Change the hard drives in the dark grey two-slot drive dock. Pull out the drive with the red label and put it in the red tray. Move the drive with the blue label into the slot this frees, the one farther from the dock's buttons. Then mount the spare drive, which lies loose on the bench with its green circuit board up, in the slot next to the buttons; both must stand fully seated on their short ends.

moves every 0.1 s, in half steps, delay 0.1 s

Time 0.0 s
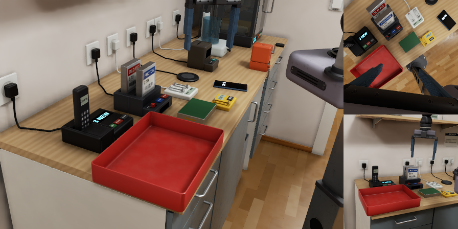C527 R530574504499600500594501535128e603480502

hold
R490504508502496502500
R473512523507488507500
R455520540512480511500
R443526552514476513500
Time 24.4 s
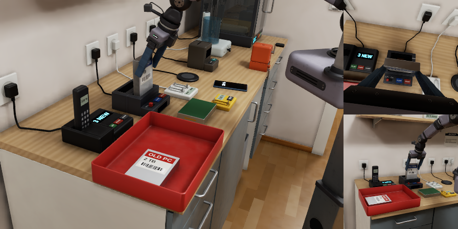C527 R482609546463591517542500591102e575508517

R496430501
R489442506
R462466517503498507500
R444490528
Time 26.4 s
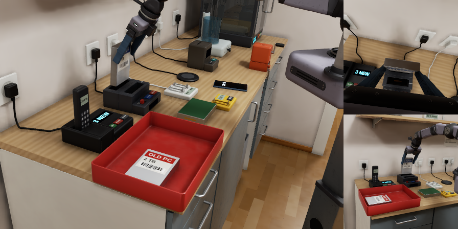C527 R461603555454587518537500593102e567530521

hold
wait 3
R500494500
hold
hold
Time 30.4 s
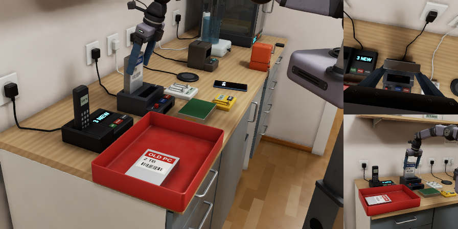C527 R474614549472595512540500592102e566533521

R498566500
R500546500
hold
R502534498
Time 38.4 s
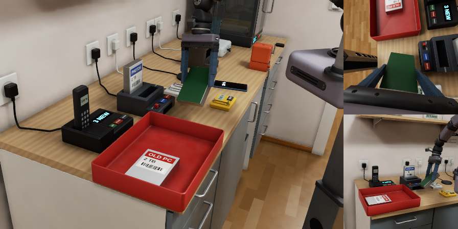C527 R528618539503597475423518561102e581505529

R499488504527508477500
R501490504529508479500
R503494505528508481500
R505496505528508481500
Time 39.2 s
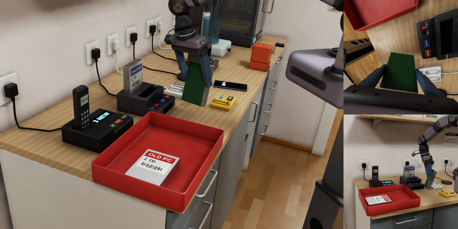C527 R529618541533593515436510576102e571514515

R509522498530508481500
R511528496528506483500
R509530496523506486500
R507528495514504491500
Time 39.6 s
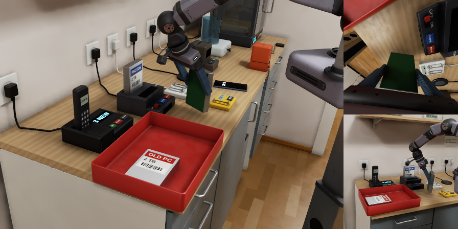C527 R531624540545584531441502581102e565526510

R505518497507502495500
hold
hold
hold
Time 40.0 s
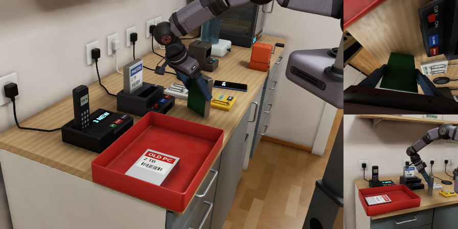C527 R532627539547582533442500581102e564530509

hold
hold
R500504500
R500512500
R500514500
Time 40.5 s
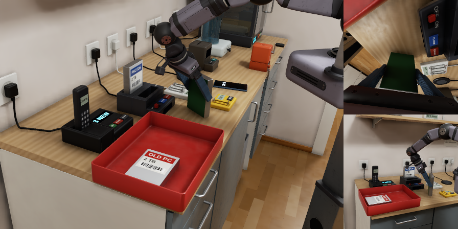C527 R532628540547582533442500582102e564531509

R500512502
R500512500
hold
hold
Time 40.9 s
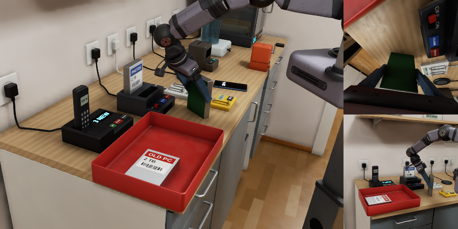C527 R531629540547582533442500582102e563532509

R500514502500500500526
hold
R502510502
hold
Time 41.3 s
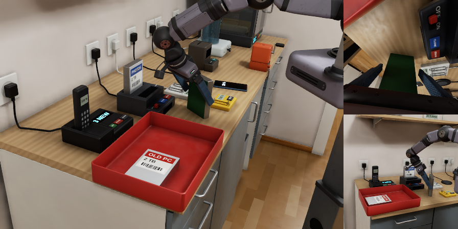C527 R531631540547582533442500582128e563533509

R502498498497500505500
R500496498491500513500
R500494500486500520500
R502494502481498525500
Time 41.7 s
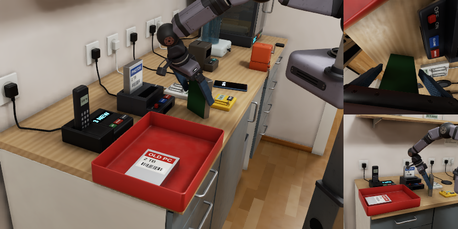C527 R531630540540587529442500581128e566525511

R502492500480500529500
R500492498478500528500
R500492498478500528500
R500490500478500530500
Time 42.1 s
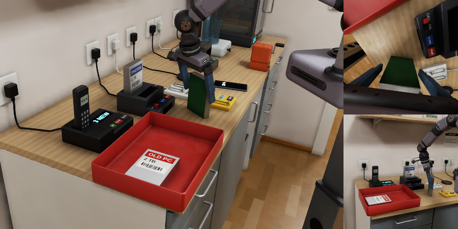C527 R532628540520597514442500581128e574509516

R500488500478500530500
R500488500478500528500
R500488498478500528500
R498488498478500528500
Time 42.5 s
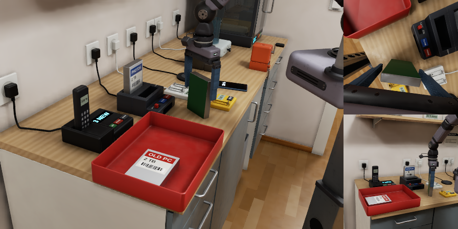C527 R532626540498600498442500581128e583499522

R500488500483500525500
R500490500486500520500
R498494500491500513500
hold
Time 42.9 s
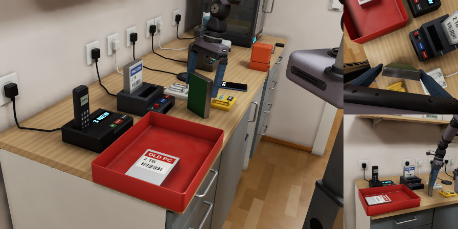C527 R532623540484598488442500581128e588496526

hold
hold
R502510502
R501516506500500500460
R499512504
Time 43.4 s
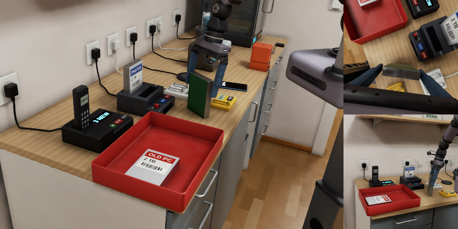C527 R532625540483598488442500581128e587497526

R500504502
hold
R500498502
R498478502500502500500
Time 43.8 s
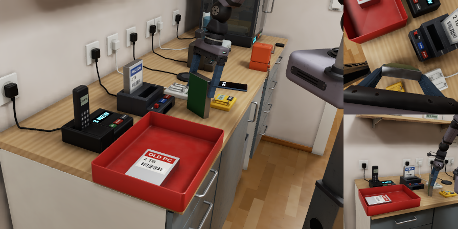C527 R532626541483598488442500581102e587497527

R493454505500508500500
R484442511500518500500
R474446517500528498500
R464454519500534498500
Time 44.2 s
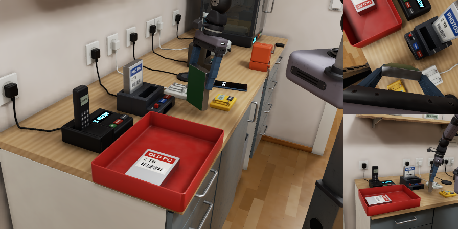C527 R529616543483598490453501588102e590493525

R453458519500536500500
R448460516500536500500
R443462511500536500500
R433466507502536500500
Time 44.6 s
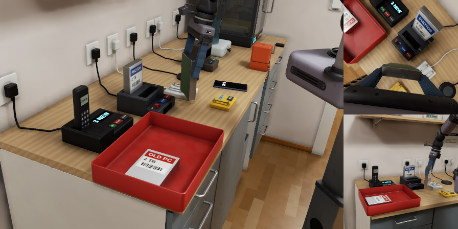C527 R518608546482598495478501598102e588495523

R432472503502536500500
R431478501500536500500
R431482499500536502500
R431486497502536502500
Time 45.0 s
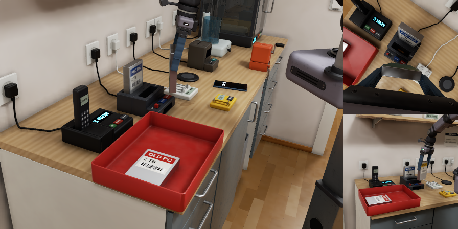C527 R503603547482598500505501600102e581502522

R432488495502536502500
R434490493501538504500
R440494492501534504500
R456502493501526504500
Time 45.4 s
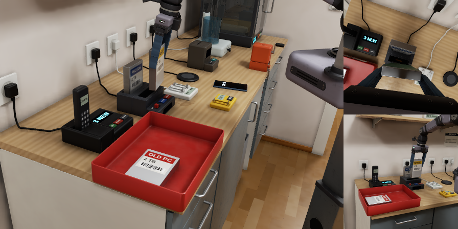C527 R489602545482598506531500595102e573512520

R472508497501518504500
R488506500
R496498499500502502500
hold
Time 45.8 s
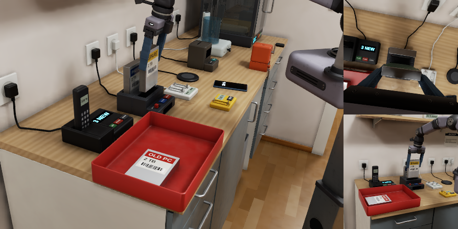C527 R485604545481598508539500592102e570517519

hold
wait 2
R500512498
R500530498
R502544498
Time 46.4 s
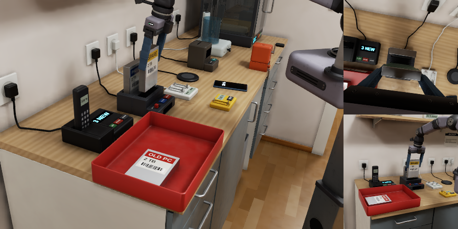C527 R485606544481598508539500592102e570518519

R500546500
R500554500500500500500
R498568502
R498570502
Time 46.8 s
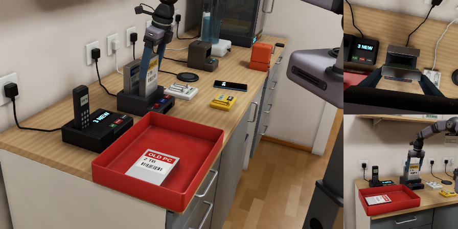C527 R485616544481598507539501592102e568523520

R498560502
R500538502
hold
hold
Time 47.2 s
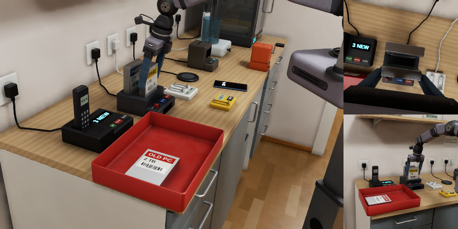C527 R485621544479597508539500592102e567525520

R502518500
R502508498497500495526
R502504498
hold
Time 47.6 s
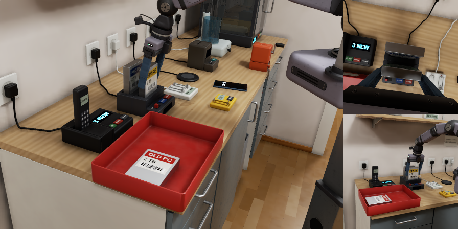C527 R485622544481598508539500592127e567525520

R504498501500500500500
R504496501
R504478499
R509456496
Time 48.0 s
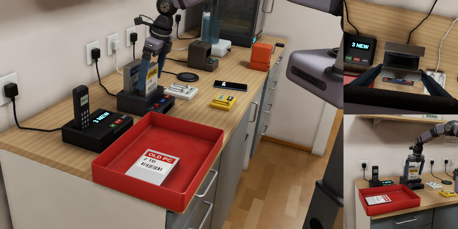C527 R485621544481598508539500592128e568523520

R514432493
R518416491
R518410493
R516416493
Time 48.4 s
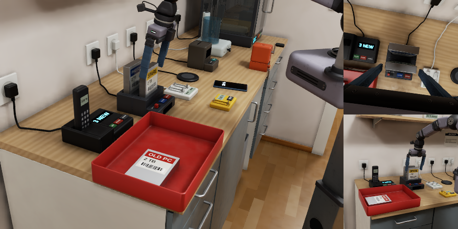C527 R488605543481598508539500592128e573511518

R513432494
R509454496
R504478499
hold
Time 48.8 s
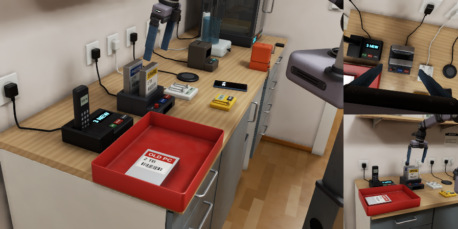C527 R491592542481598508539500592128e576506517

hold
hold
hold
hold
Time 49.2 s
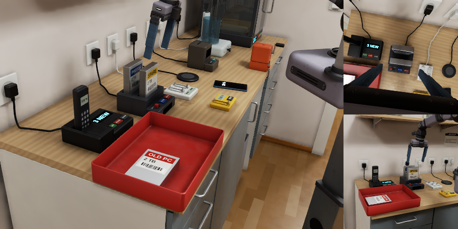C527 R491592542481598507539500592128e576506517

R500500500
hold
hold
hold
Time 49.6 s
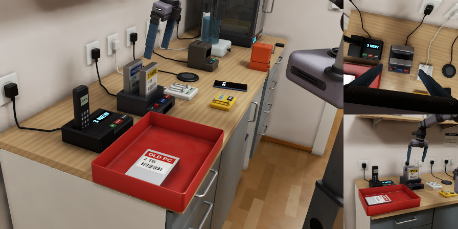C527 R491592542481598507539500592128e576506517

hold
hold
hold
hold
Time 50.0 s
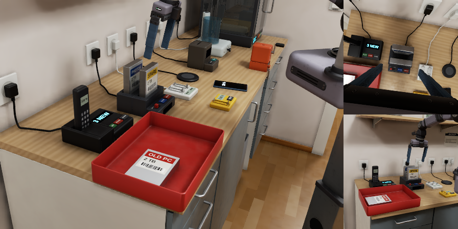C527 R491592542481598507539500592128e576506517

done
